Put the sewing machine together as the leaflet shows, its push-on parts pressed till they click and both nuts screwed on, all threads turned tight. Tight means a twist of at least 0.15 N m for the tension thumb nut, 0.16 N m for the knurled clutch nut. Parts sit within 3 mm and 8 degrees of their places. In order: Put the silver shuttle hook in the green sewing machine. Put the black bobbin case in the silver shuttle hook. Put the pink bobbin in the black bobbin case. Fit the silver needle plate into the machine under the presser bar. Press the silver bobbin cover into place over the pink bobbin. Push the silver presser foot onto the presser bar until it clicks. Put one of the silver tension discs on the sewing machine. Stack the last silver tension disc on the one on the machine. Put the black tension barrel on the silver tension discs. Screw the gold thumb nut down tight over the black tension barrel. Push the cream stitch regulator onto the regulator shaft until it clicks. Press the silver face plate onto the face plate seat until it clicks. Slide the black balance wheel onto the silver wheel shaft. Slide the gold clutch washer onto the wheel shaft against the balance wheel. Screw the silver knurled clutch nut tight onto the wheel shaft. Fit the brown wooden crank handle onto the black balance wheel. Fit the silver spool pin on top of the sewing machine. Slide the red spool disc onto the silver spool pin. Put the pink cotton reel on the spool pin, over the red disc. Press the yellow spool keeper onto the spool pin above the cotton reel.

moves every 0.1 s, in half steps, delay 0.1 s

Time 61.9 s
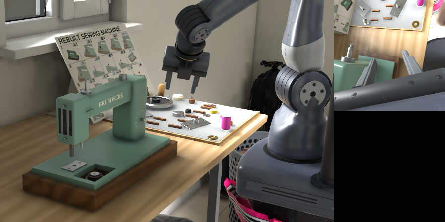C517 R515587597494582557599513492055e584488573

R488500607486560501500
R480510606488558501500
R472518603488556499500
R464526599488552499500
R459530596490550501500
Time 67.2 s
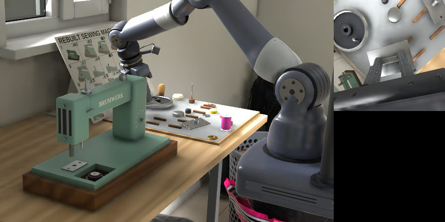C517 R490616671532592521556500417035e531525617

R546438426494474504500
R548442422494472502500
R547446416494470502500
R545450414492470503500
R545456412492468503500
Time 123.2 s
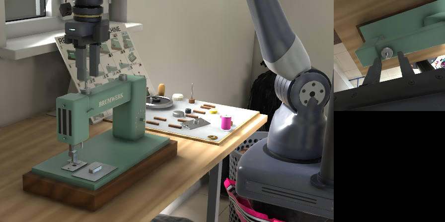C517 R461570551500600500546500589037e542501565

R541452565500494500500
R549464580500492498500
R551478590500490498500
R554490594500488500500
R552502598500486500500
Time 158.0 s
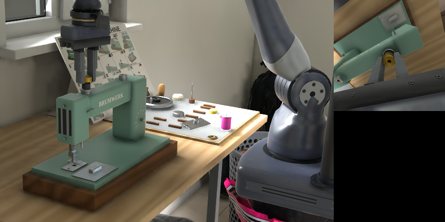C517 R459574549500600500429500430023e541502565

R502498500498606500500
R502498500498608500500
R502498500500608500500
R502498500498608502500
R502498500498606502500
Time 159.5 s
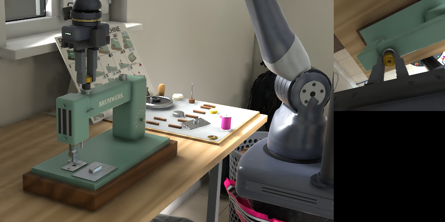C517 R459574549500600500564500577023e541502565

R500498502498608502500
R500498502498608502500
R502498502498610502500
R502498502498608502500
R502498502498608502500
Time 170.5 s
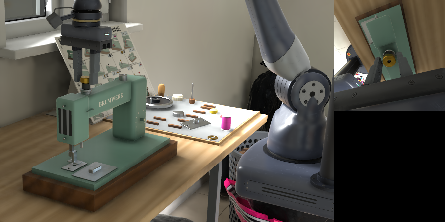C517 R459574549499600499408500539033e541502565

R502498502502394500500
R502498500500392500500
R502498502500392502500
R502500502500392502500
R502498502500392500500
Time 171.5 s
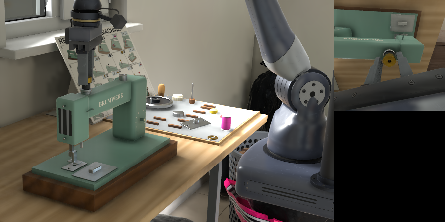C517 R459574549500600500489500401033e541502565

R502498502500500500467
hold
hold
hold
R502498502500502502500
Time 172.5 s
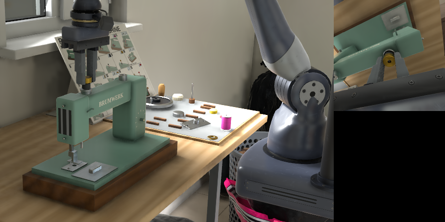C517 R459574549500600500445500416024e541502565

R502498502498608500500
R502498502500608500500
R502498502500608500500
R502498502500608500500
R502498502498608500500
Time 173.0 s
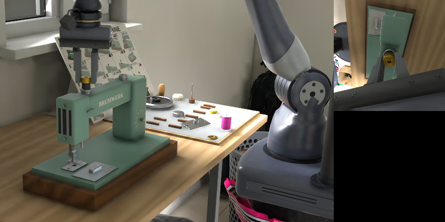C517 R459574549500600500400500502024e541502565

R502498502498608500500
R502498502500606500500
R502498502500608500500
R502498502500610500500
R502498502500608500500
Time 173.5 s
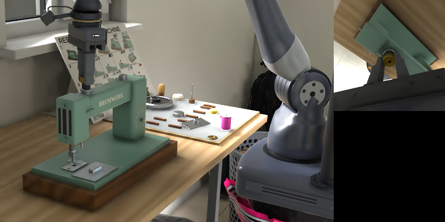C517 R459574549500600500459500591024e541502565

R502498502498608500500
R502498502498608500500
R502498502498608500500
R502498502498608500500
R502498502498608500500
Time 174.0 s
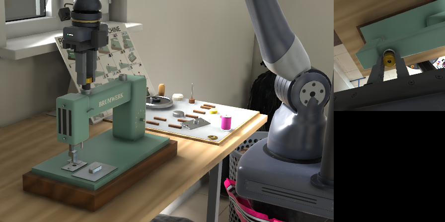C517 R459575549500600500556500583024e541502565

R502498502498608500500
R502498502498608500500
R502498502500606500500
R502498502500608502500
R502498502500608502500
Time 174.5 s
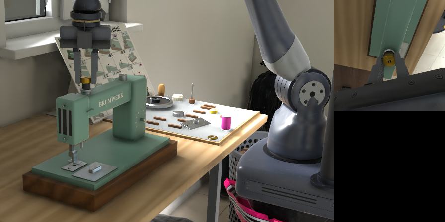C517 R459575549500600500600500497024e541502565

R502498502500608500500
R502498502498608500500
R502498502498606500500
R502498502500576500500
R502498502500532500500
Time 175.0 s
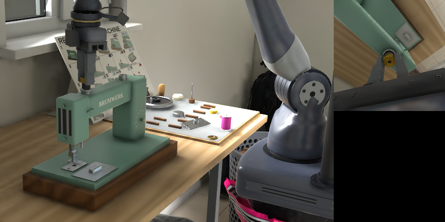C517 R459575549500600500558500419024e541502565

hold
hold
R502498502500500500510
R502498502500500500509
hold
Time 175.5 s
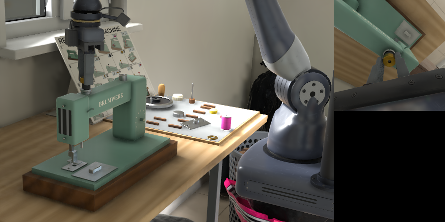C517 R459575549500600500546500411030e541502565

hold
R502498500500486500500
R502498500500446500500
R502498502500410500500
R502498502500394500500
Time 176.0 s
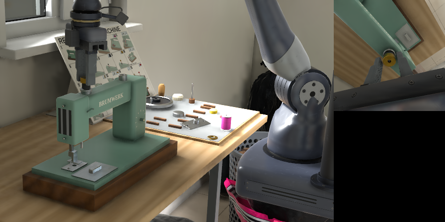C517 R459575549500600500568500427033e541502565

R502498502500392502500
R502500502500392502500
R504498502502392500500
R504498502502392500500
R502498502500394500500
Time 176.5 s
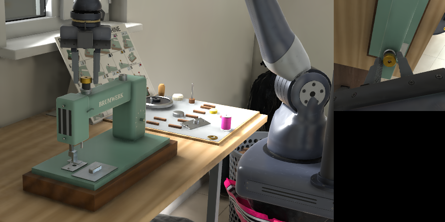C517 R459575549500600500600500510033e541502565

R502498502500392500500
R502498502500392500500
R502498502500394500500
R502498502500392500500
R502500502500392500500
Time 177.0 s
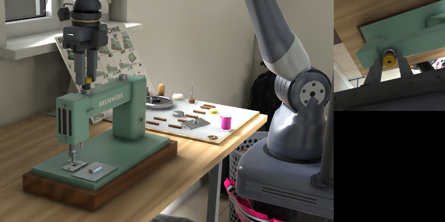C517 R459574549500600500545500589033e541502565

R502498502500392502500
R502498502502392502500
R504498502502392500500
R504500500500394500500
R502498502500392500500
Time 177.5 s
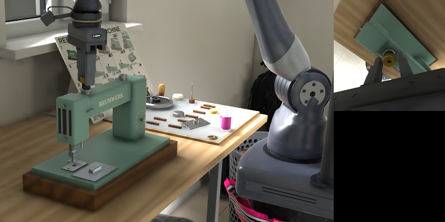C517 R459575549500600500439500579033e541502565

R502498502502392500500
R502498502502392500500
R502498502500392500500
R502498502500406502500
R502498502500446502500
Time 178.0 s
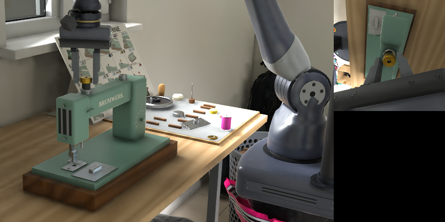C517 R459575549500600500400500491033e541502565

hold
hold
R502498502500500500467
hold
hold
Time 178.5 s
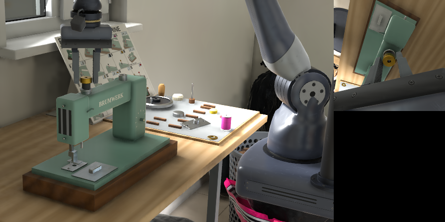C517 R459574549499600500403499476027e541502565

hold
hold
hold
R502500500500514500500
R502500500498554500500
R502500500498590500500
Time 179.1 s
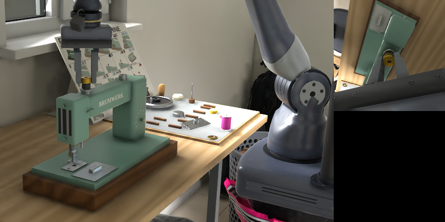C517 R459575549500600500403500478023e541502565

R502500500498606500500
R502500500498608500500
R502500500498608500500
R502500500498608500500
R502500500498610500500
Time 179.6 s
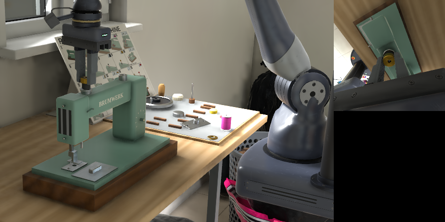C517 R459575549500600501426499567023e541502565

R500500502498608500500
R500500502498608502500
R500500502498608502500
R500500502498608502500
R500500502498606502500
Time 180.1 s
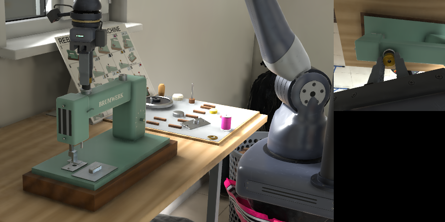C517 R459575549500600501509499600023e541502565

R500500502498608502500
R500500502498608502500
R502500502498608502500
R502500502498608502500
R502498502500486500500
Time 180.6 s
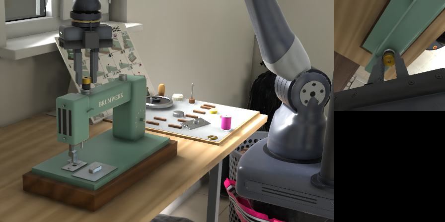C517 R459575549500600500593500536023e541502565

hold
hold
hold
hold
R502498502500510500500
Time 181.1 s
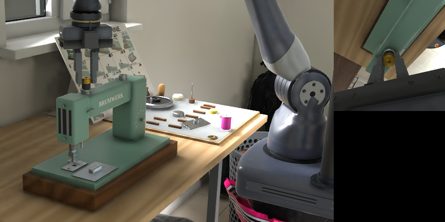C517 R459575549500600500591500541023e541502565

R502498502500522500500
R502498502500528500500
R502498502500526500500
R502498502500518500500
hold
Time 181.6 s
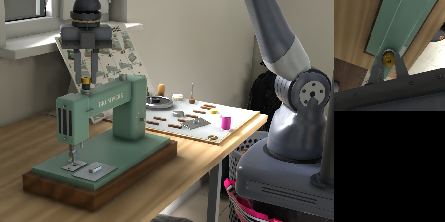C517 R459575549500600500597500524023e541502565

hold
R502498502500502500511
hold
hold
hold
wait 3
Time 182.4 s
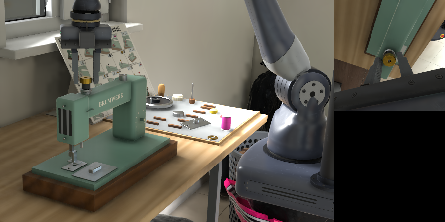C517 R459575549500600500597500522034e541502565

hold
R502492502
R504482504
R507474513
R510472527
R514478547500498498500
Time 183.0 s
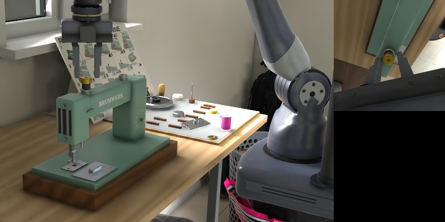C517 R460571551500600500598500522034e542502565

R519486565500494498500
R525490582500486496500
R530492594500478494503
R532496602499468492500
R534498606499460490504
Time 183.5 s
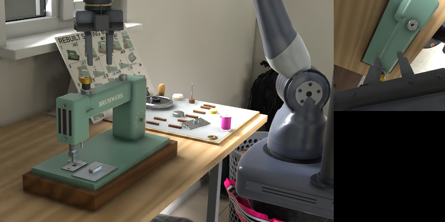C517 R465568571504600500594496535037e546499572

R536498605501456488500
R537500607501452488500
R537502607501450488500
R536504605501448488505
R536506605501446486500
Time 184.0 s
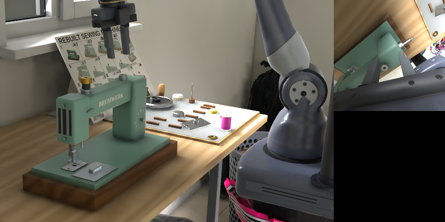C517 R473568597513599503572489568040e548498581

R536510605501446484500
R536514605501444484500
R538516605501442486504
R538518605501442486500
R538522605501440484500
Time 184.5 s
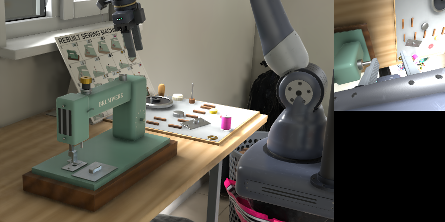C517 R484572629523596513522482596049e547500590

R538528603501440484500
R538532599501442484505
R538538597501442484500
R536542595503442486500
R536546595503444486500
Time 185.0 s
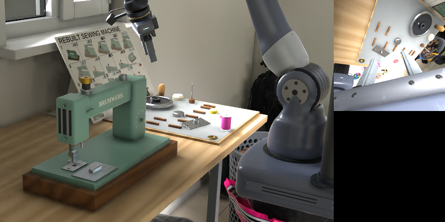C517 R493581657527593527466483592054e547502599

R535550591503446486500
R533556588501446486500
R531558588501446488500
R531558588501450488500
R529558588503452490500
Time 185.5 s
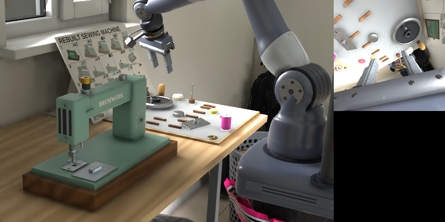C517 R502595682522589539424491564054e548506609

R527560588503454490500
R527558586501458490500
R525556588501464492500
R525554590502468494500
R523552588502478496500
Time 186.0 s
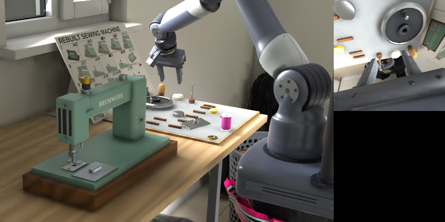C517 R510611706514587547405499531054e548514623

R523548582502486498500
R518542573
R515534561
R511524543
R506512526
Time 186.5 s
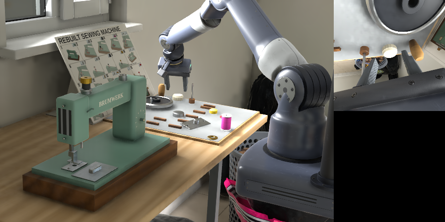C517 R515623726512587548402501522054e548528637

R503504510
hold
hold
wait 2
R500498498
R498498496
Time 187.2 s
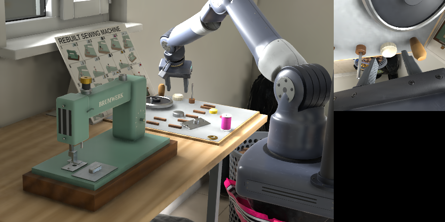C517 R515624729511587548402501522054e548531639

hold
hold
R502498498
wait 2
R504506504
R505518510
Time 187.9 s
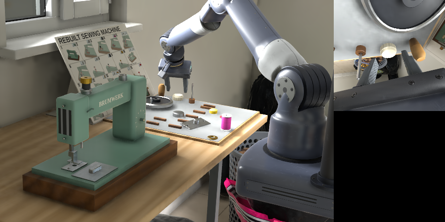C517 R515624728511587548402501522054e548531639

R505528514
R505530516502498502500
R505524514
R505514508
R502504504
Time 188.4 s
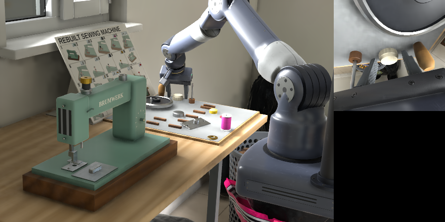C517 R516632732510587549402500521054e548536642

hold
hold
R502498498500500500460
R502498498500500500460
R502498498500500500460
R502498498500500500460
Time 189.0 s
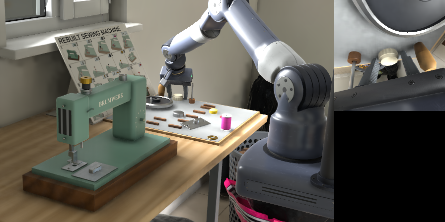C517 R516632733510587549402500521044e548537643

R502498498500500500490
R500498498500500500490
R500498500500500500490
hold
hold
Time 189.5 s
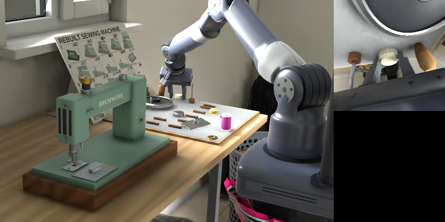C517 R516632733510587549402500521038e548537643

R502498498
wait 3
R502492498
R502484494
R499472482502502502500
R496462470504504506500
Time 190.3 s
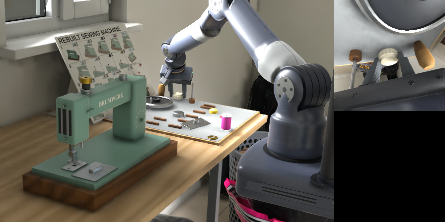C517 R516630732510587549402500521038e548536642

R494456450505504508500
R493456434505506512500
R492456422509508513500
R493456416509510515500
R493456408510512519500
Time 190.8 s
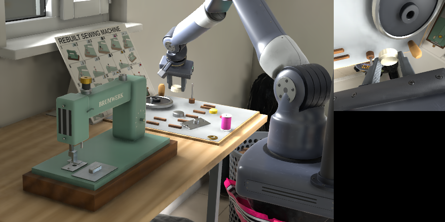C517 R514619716505584554404488526038e550520631

R494458404510512519500
R494460402510514521500
R494462402510516523500
R496466400508516525500
R496468400506516526500
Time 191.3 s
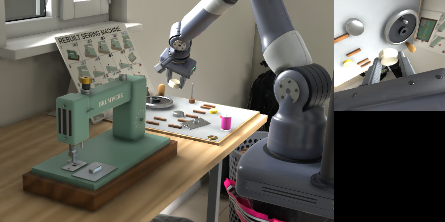C517 R512608690496578563413466536038e555504612

R498472400506516528500
R500476400506516530500
R500478396505516532500
R500480398503514534500
R500486400503514536500
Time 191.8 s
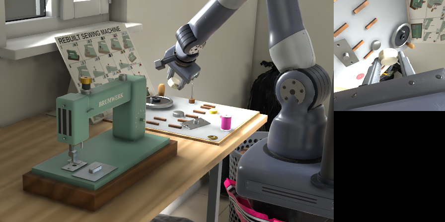C517 R512601662484571569432442544038e563494593

R500488398501514538500
R498492396501512538500
R498496396501510540500
R498500398501508542500
R496502398501508542500
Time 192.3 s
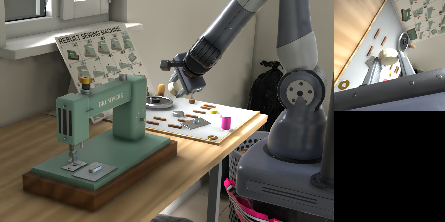C517 R511598633467560573462421548038e571490580

R492504398501506540500
R488508401501506540500
R484512403503504540500
R478516403505504538500
R469522408505504536500
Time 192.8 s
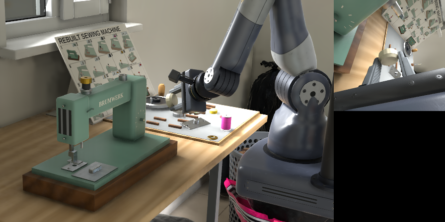C517 R509600605450543575497412548038e560493568

R461526417505504534500
R457528435504504528500
R456530455504502522500
R464524477501500516500
R477516492501500508500
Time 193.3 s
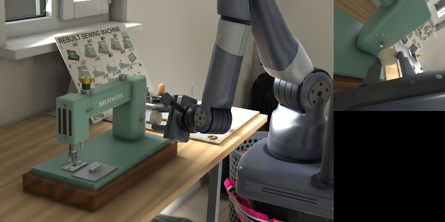C517 R498608586443526578522413544038e540507546

R490506499500500504500
R498502500
hold
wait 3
R502500504
hold
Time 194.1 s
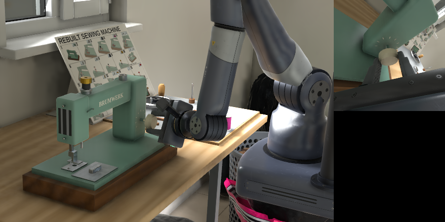C517 R496609586442524578524414544038e536511544

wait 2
R500498504
R496498504
R494498506
R493498507
R493498507
